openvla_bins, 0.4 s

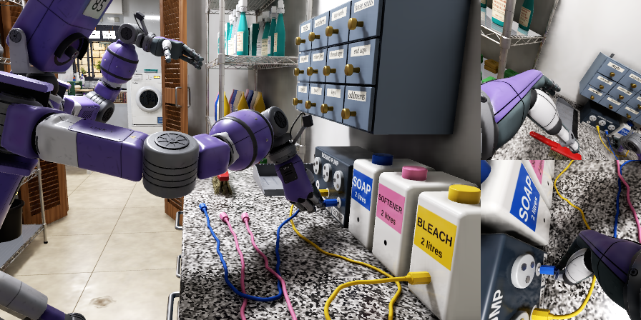R 188 102 909, 59 56 57, -3 73 -68, 0, tips 15 38 125, 16 54 126, 6 43 71, -10 40 63. L -181 -327 1256, 52 65 -55, -80 14 -59, 96, tips 15 12 123, 21 -106 124, 4 -106 125, -13 -107 122. Base. Camera 338, 2 -98 -21

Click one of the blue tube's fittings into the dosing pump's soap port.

135 125 130 128 136 135 0 128 128 128 128 128 128 128 128 125 128 128 125 128 128 128 128 128 128 255 128 128 128 128 128 128 128 128 128 128 128 128 128 128 128
